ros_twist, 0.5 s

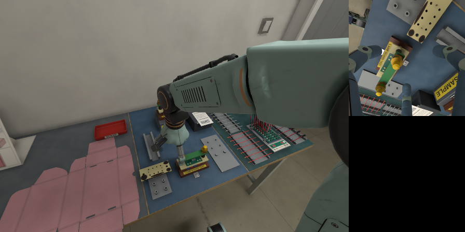R 358 72 151, 1 0 -100, 100 2 1, 91, tips 0 -52 146, 46 27 146, -47 27 147. Base. Camera 61 181 611, 70 -26 -66, -34 -94 0

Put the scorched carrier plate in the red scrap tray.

twist: {linear: {x: 0.029, y: 0.094, z: -0.013}, angular: {x: 0.01, y: 0.00, z: -0.02}}
gripper: {position: 0.095}
thumb: {thumb_x: 0.000, thumb_y: -0.003, thumb_z: 0.001}
index: {index_x: 0.000, index_y: 0.000, index_z: 0.000}
middle: {middle_x: 0.000, middle_y: 0.000, middle_z: 0.000}
cmd_vel: {linear: {x: 0.000, y: 0.000}, angular: {z: 0.000}}
